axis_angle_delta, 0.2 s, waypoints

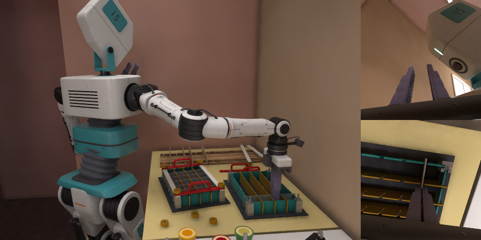R 110 -731 862, 0 0 -100, -84 -55 0, 1. L 233 -26 1330, -14 -65 74, -92 36 14, 30. Base. Camera -838 -883 1347, 85 48 -21, 48 -87 -3

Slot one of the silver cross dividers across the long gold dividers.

right position: 0.0 0.0 0.0; rotation: 0.91 0.36 0.20 0.1; gripper: 2.0
left position: 0.0 0.0 0.0
base: 0.0 0.0 0.0
